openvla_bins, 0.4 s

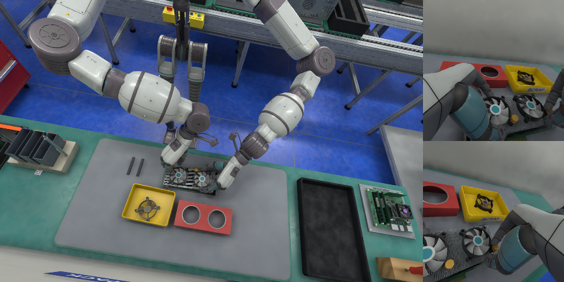R -149 98 869, -12 48 87, -78 50 -38, 10, tips 22 39 153, 23 83 156, 8 55 93. L -31 158 875, -78 23 58, 11 -86 49, 42, tips 23 -15 153, 22 -100 154, 9 -55 82. Camera 888, 12 -47 -87

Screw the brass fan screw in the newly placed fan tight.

110 140 119 128 128 128 13 128 128 128 128 127 127 128 128 128 127 133 137 128 129 128 58 128 128 128 128 128 128 128 127 127
